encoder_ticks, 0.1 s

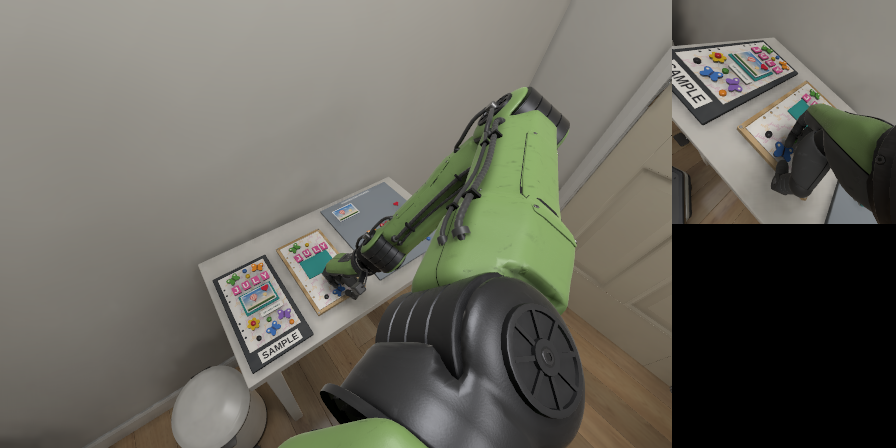R joints -61 99 124 -31 101, 309 -347 12, -15 7 -99, 99 0 -15, 12, tips 17 28 107, 17 66 108, 6 44 74, -10 40 66. Torso joints 716. Base. Head -51 48. Camera 100 -61 661, 42 -52 -75, -78 -63 0
1354,3170,3455,1698,3197,12,17,28,107,17,66,108,6,44,74,-10,40,66,716,0,0,2048,1466,2596

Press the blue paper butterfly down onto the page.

1359,3136,3481,1647,3182,12,17,28,107,17,66,108,6,44,74,-10,40,65,715,0,0,2048,1467,2596
